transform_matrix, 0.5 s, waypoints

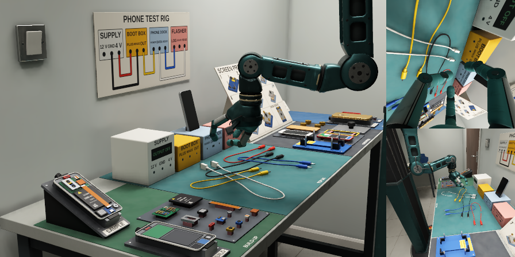R 365 66 103, 60 -26 -76, 70 -30 65, 40, tips 0 -3 149, 35 20 152, -35 20 152. Base. Camera -381 1265 454, 57 -79 -22, -81 -59 -1
matrix: 0.395 0.699 0.596 0.365 0.919 -0.298 -0.259 0.066 -0.004 0.650 -0.760 0.103; gripper: 0.040; thumb: 0.000 -0.003 0.149; index: 0.035 0.020 0.152; middle: -0.035 0.020 0.152
base: 0.000 0.000 0.000

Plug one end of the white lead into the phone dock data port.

matrix: 0.151 0.796 0.586 0.440 0.989 -0.124 -0.086 0.047 0.004 0.592 -0.806 0.066
